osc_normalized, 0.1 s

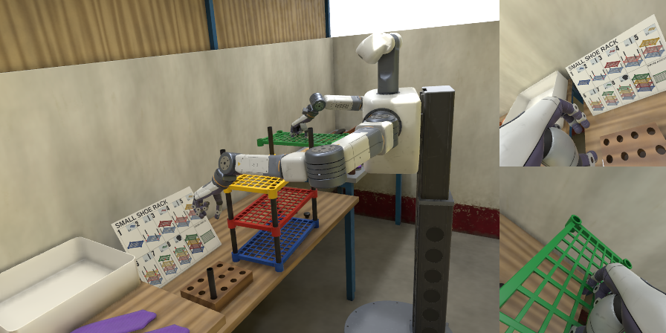R 481 -449 353, 0 0 -100, 96 -28 0, 32, tips 15 14 124, 15 77 125, 6 45 62, -10 43 56, -22 42 51. L 610 406 320, 6 -4 -100, -100 1 -6, 35, tips 15 -22 125, 24 -72 126, 6 -72 125, -9 -40 66, -21 -39 59. Base. Camera 50 1474 848, 33 -89 -30, -94 -32 -10

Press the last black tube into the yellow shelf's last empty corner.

[0.000, 0.000, 0.000, 0.000, 0.000, 0.000, 0.64, 0.000, 0.000, 0.000, 0.000, 0.000, 0.000, 0.000, 0.000, 0.000, 0.000, 0.000, 0.000, 0.000, 0.000, 0.000, -0.013, 0.090, -0.119, 0.002, 0.017, 0.113, 0.27, 0.000, 0.000, 0.000, 0.000, 0.000, 0.000, 0.000, 0.000, 0.000, 0.000, 0.000, 0.000, 0.000, 0.000, 0.000, 0.000, 0.000, 0.000]
